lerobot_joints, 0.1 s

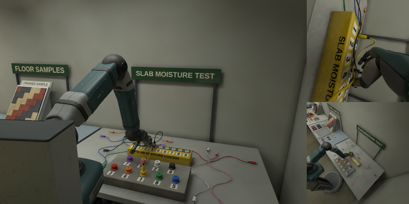R joints 19 53 111 -46 -62, 640 -221 72, 38 -69 -62, 89 45 5, 17, tips 17 25 106, 17 69 108, 6 44 74. Torso joints 728. Base. Camera -420 -315 597, 96 9 -25, 9 -100 0
{"j1.pos": 18.7, "j2.pos": 52.6, "j3.pos": 111.4, "j4.pos": -46.2, "j5.pos": -62.5, "grip.pos": 17, "thumb_x.pos": 17.2, "thumb_y.pos": 25.0, "thumb_z.pos": 106.4, "index_x.pos": 17.1, "index_y.pos": 69.2, "index_z.pos": 107.8, "middle_x.pos": 6.5, "middle_y.pos": 43.9, "middle_z.pos": 73.8, "t1.pos": 728.5, "forward.pos": 0.0, "left.pos": 0.0, "turn_left.pos": 0.0}

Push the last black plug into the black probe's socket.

{"j1.pos": 16.7, "j2.pos": 45.8, "j3.pos": 115.6, "j4.pos": -42.8, "j5.pos": -60.6, "grip.pos": 17, "thumb_x.pos": 16.9, "thumb_y.pos": 25.3, "thumb_z.pos": 106.0, "index_x.pos": 17.1, "index_y.pos": 69.0, "index_z.pos": 108.0, "middle_x.pos": 6.5, "middle_y.pos": 44.0, "middle_z.pos": 74.0, "t1.pos": 728.6, "forward.pos": 0.1, "left.pos": 0.0, "turn_left.pos": 0.0}
